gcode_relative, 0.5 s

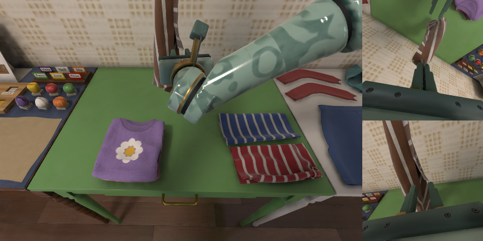R 582 2 1082, 98 11 -17, 12 -99 0, 25. L 632 29 1296, 43 -1 -90, -28 95 -14, 2. Base. Head 0 50. Camera 169 0 1306, 64 0 -77, 0 -100 0

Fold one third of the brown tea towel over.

T1 G91 G1 X3.6 Y-11.9 Z1.6 A0.0 B0.1 C9.6 S20.1
T2 G91 G1 X0.0 Y0.0 Z0.0 A0.0 B0.0 C0.0 S0.0
